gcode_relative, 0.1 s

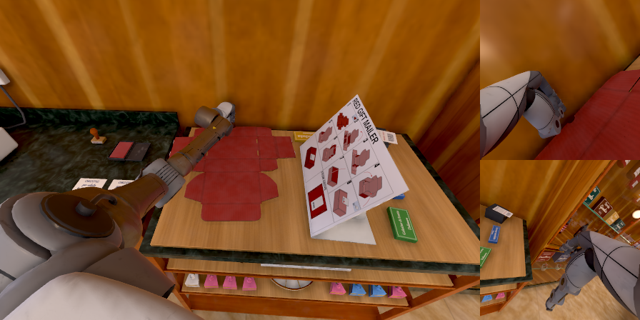R 560 -448 360, 21 -2 -98, 97 -8 21, 104, tips 9 -10 133, 25 112 135, 6 113 135, -11 113 131. L 825 552 57, 47 9 -88, -87 -15 -47, 0, tips 23 -48 87, 19 -52 135, 6 -45 78, -11 -43 71. Base. Head 33 45. Camera 120 42 659, 59 39 -71, 55 -83 0

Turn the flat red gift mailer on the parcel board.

T2 G91 G1 X0.5 Y0.4 Z-5.1
T2 M100 (middle) 0.4 -0.6 -1.1
M100 (base) -0.4 -0.1 0.0
